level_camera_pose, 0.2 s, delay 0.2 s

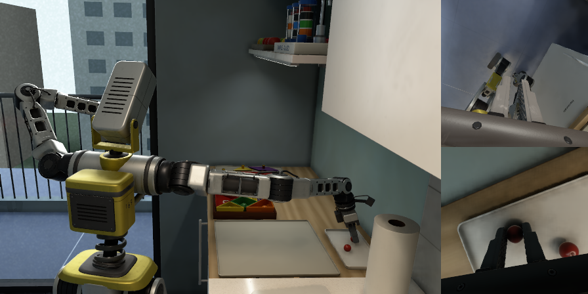R 507 672 1200, 34 94 -4, -11 0 -99, 24. L -430 477 1423, 0 100 0, 97 0 24, 14. Base. Camera 697, 1 27 96, 100 -2 0
R627668550534594496489500401024 L393619606500600500597500524014 B500500500

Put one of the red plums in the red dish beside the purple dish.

R627664550534594496489500401023
